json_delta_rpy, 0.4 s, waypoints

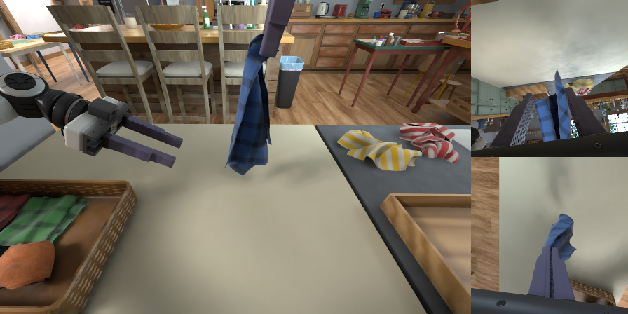R 471 -49 1123, 27 14 -95, -96 0 -28, 2. L 476 136 923, -1 -88 -47, 100 0 -1, 55. Base. Head 0 40. Camera 155 0 1173, 77 0 -64, 0 -100 0

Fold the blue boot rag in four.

{"right": {"position": {"x": 0.0, "y": 0.8, "z": 0.1}, "rotation": {"roll": 0.2, "pitch": -0.1, "yaw": 0.1}, "grip": 0.00}, "left": {"position": {"x": 0.8, "y": -0.1, "z": -0.1}, "rotation": {"roll": 0.5, "pitch": -0.1, "yaw": 0.0}}, "base": {"forward": -0.1, "left": 0.0, "turn_left": 0.0}}
